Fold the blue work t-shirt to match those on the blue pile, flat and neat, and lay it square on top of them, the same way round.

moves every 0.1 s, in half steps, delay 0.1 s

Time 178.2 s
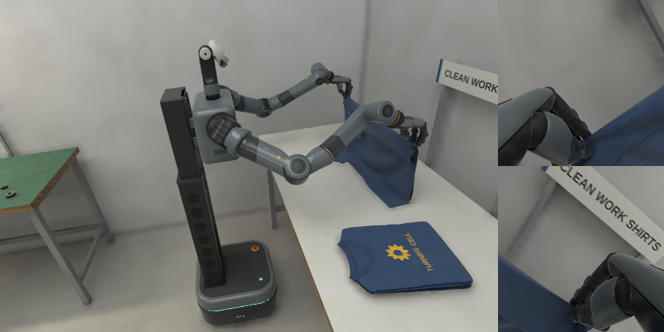C530 R647635506532594505593467514000t516537625i524552625m506553625r487548621e530637474 L625635656533594505407533487000t516464624i524448625m506447626r487452621e507643655

R516472502498502504500 L514472502500500504500
R508482501 L508482501
R502494500500500500500
L500498500
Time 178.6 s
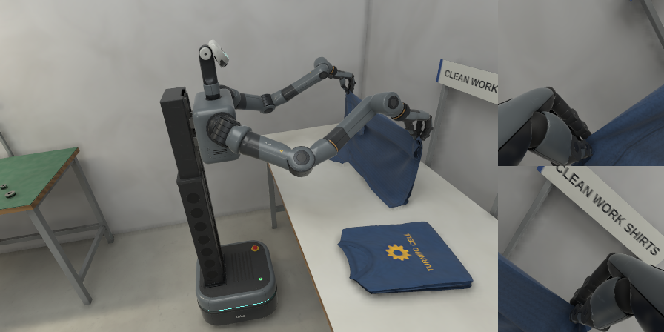C530 R649631506530595504594470513000t516537625i524552625m506553625r487548621e534632477 L628631656530595504406531487000t516464624i524448625m506447626r487452621e512637653

hold
hold
hold
hold
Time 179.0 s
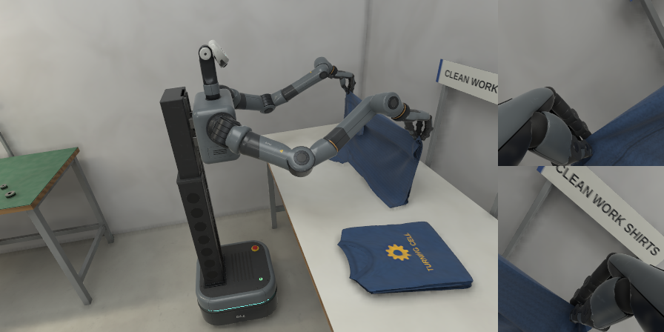C530 R649631506530595504594469513000t516537625i524552625m506553625r487548621e534632477 L628631656531595504406531487000t516464624i524448625m506447626r487452621e512637653

hold
hold
hold
hold
